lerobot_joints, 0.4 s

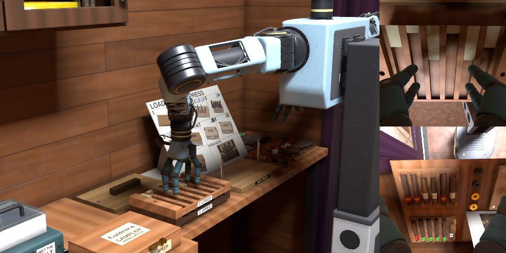R joints 44 100 -69 131 79 -67 -54, 308 -372 145, 0 0 -100, 2 100 0, 112, tips 19 -94 113, 19 94 113, -19 94 113, -19 -94 113. L joints 88 74 -123 126 -113 63 -33, 333 284 75, 0 0 -100, -1 -100 0, 86, tips 19 51 131, 19 -51 132, -19 -51 132, -19 51 131. Torso joints 864. Base. Camera -542 1417 617, 58 -78 -25, -80 -60 -1
{"right_j1.pos": 44.2, "right_j2.pos": 99.9, "right_j3.pos": -68.7, "right_j4.pos": 131.5, "right_j5.pos": 79.2, "right_j6.pos": -67.3, "right_j7.pos": -53.9, "right_grip.pos": 100, "right_thumb_x.pos": 18.6, "right_thumb_y.pos": -93.9, "right_thumb_z.pos": 113.2, "right_index_x.pos": 18.6, "right_index_y.pos": 94.4, "right_index_z.pos": 112.9, "right_middle_x.pos": -18.6, "right_middle_y.pos": 94.4, "right_middle_z.pos": 112.9, "right_ring_x.pos": -18.6, "right_ring_y.pos": -94.2, "right_ring_z.pos": 113.3, "left_j1.pos": 87.6, "left_j2.pos": 73.9, "left_j3.pos": -122.9, "left_j4.pos": 125.5, "left_j5.pos": -112.7, "left_j6.pos": 62.5, "left_j7.pos": -33.0, "left_grip.pos": 77, "left_thumb_x.pos": 18.6, "left_thumb_y.pos": 51.2, "left_thumb_z.pos": 131.1, "left_index_x.pos": 18.6, "left_index_y.pos": -50.6, "left_index_z.pos": 131.5, "left_middle_x.pos": -18.6, "left_middle_y.pos": -50.6, "left_middle_z.pos": 131.5, "left_ring_x.pos": -18.6, "left_ring_y.pos": 50.7, "left_ring_z.pos": 131.5, "t1.pos": 863.7, "forward.pos": 0.0, "left.pos": 0.0, "turn_left.pos": 0.0}

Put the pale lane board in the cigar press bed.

{"right_j1.pos": 44.2, "right_j2.pos": 99.9, "right_j3.pos": -68.7, "right_j4.pos": 131.5, "right_j5.pos": 79.3, "right_j6.pos": -67.3, "right_j7.pos": -54.0, "right_grip.pos": 100, "right_thumb_x.pos": 18.6, "right_thumb_y.pos": -94.5, "right_thumb_z.pos": 112.5, "right_index_x.pos": 18.6, "right_index_y.pos": 94.5, "right_index_z.pos": 113.0, "right_middle_x.pos": -18.6, "right_middle_y.pos": 94.5, "right_middle_z.pos": 113.0, "right_ring_x.pos": -18.6, "right_ring_y.pos": -94.5, "right_ring_z.pos": 113.0, "left_j1.pos": 84.3, "left_j2.pos": 71.2, "left_j3.pos": -123.9, "left_j4.pos": 122.7, "left_j5.pos": -116.0, "left_j6.pos": 59.1, "left_j7.pos": -31.3, "left_grip.pos": 77, "left_thumb_x.pos": 18.6, "left_thumb_y.pos": 51.4, "left_thumb_z.pos": 131.1, "left_index_x.pos": 18.6, "left_index_y.pos": -51.0, "left_index_z.pos": 131.5, "left_middle_x.pos": -18.6, "left_middle_y.pos": -51.0, "left_middle_z.pos": 131.5, "left_ring_x.pos": -18.6, "left_ring_y.pos": 51.1, "left_ring_z.pos": 131.4, "t1.pos": 863.7, "forward.pos": -0.2, "left.pos": 0.1, "turn_left.pos": 0.0}
